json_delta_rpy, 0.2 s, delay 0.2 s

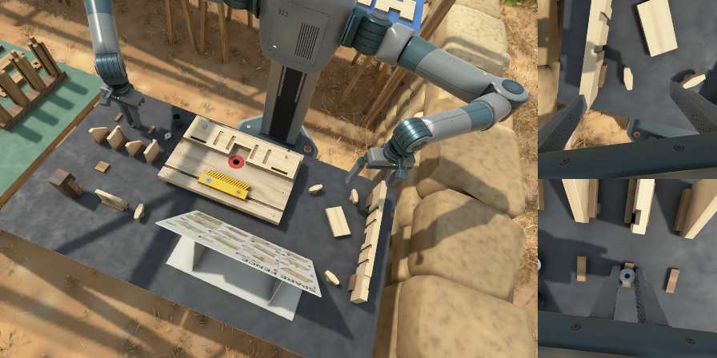R 511 -470 818, 0 0 -100, 0 -100 0, 23. L 470 407 942, 0 0 -100, 38 -93 -1, 128. Base. Camera 1047 154 1748, -48 -6 -87, -34 93 13

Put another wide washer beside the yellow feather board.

{"right": {"position": {"x": 0.5, "y": 2.4, "z": 26.2}, "grip": 0.00}}
